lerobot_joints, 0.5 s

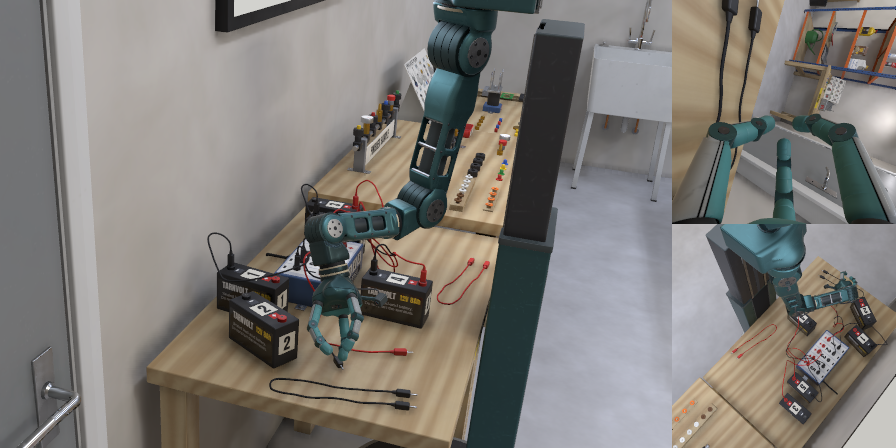R joints -54 4 92 28 -95 -40, 180 414 99, -32 83 -46, 20 54 82, 25, tips 0 -21 153, 18 10 152, -18 10 153. Torso joints 774. Base. Camera -135 1632 888, 25 -89 -39, -95 -29 6
{"j1.pos": -54.2, "j2.pos": 3.8, "j3.pos": 92.3, "j4.pos": 28.1, "j5.pos": -94.5, "j6.pos": -40.1, "grip.pos": 17, "thumb_x.pos": 0.0, "thumb_y.pos": -21.3, "thumb_z.pos": 152.5, "index_x.pos": 17.8, "index_y.pos": 10.3, "index_z.pos": 152.4, "middle_x.pos": -17.9, "middle_y.pos": 10.3, "middle_z.pos": 152.5, "t1.pos": 774.4, "forward.pos": 0.0, "left.pos": 0.0, "turn_left.pos": 0.0}

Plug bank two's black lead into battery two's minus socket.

{"j1.pos": -53.4, "j2.pos": 1.1, "j3.pos": 94.8, "j4.pos": 36.4, "j5.pos": -93.6, "j6.pos": -18.3, "grip.pos": 17, "thumb_x.pos": 0.0, "thumb_y.pos": -21.2, "thumb_z.pos": 152.5, "index_x.pos": 17.4, "index_y.pos": 9.9, "index_z.pos": 151.9, "middle_x.pos": -18.4, "middle_y.pos": 10.8, "middle_z.pos": 152.4, "t1.pos": 774.4, "forward.pos": 0.0, "left.pos": 0.0, "turn_left.pos": 0.0}
